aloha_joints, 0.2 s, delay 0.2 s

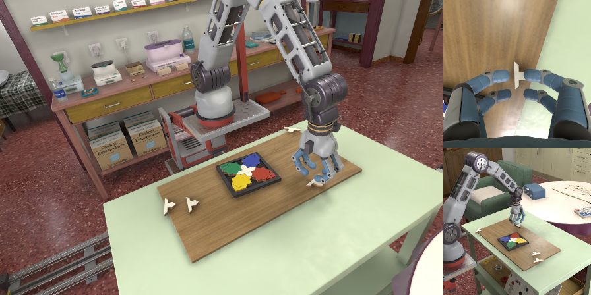R joints -5 33 106 0 41 -7, 845 49 43, 1 0 -100, 98 22 1, 20, tips 18 -18 130, 18 18 130, -18 18 131, -18 -18 131. Torso joints 336. Base. Camera 1244 -395 557, -76 32 -57, 46 88 -12
[-0.089, 0.570, 1.854, 0.002, 0.712, -0.130, 0.16, 0.018, -0.018, 0.130, 0.018, 0.018, 0.130, -0.018, 0.018, 0.131, -0.018, -0.018, 0.131, 0.336, 0.000, 0.000, 0.000]

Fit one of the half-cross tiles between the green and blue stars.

[-0.089, 0.576, 1.855, 0.002, 0.705, -0.121, 0.16, 0.018, -0.018, 0.130, 0.018, 0.018, 0.130, -0.018, 0.018, 0.131, -0.018, -0.018, 0.131, 0.336, 0.000, 0.000, 0.000]
